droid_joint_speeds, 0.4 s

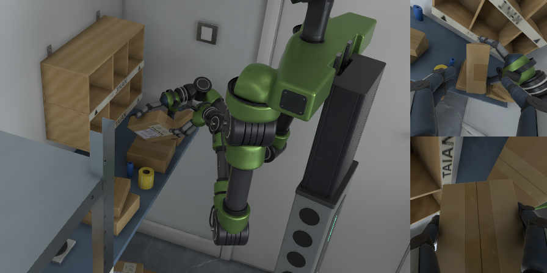R joints 8 5 108 75 -71 124, 577 -92 198, 29 64 -71, -46 -56 -69, 126, tips 0 -74 144, 12 69 147, -12 74 145. L joints -54 -7 132 -27 -48 158, 460 -81 274, 82 -1 -57, 30 -85 44, 82, tips 0 50 146, 12 -49 147, -12 -49 147. Torso joints 640. Base. Camera -300 1294 1320, 35 -74 -57, -86 -49 11

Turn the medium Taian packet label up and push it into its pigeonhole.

[0.00, 0.00, 0.00, 0.01, 0.00, 0.02, 0.10, 0.000, 0.000, 0.000, 0.000, -0.003, 0.000, 0.000, 0.000, 0.000, 0.00, 0.00, 0.00, 0.00, 0.00, 0.00, 0.35, 0.000, 0.000, 0.000, 0.000, 0.000, 0.000, 0.000, 0.000, 0.000, 0.000, 0.000, 0.000, 0.000]
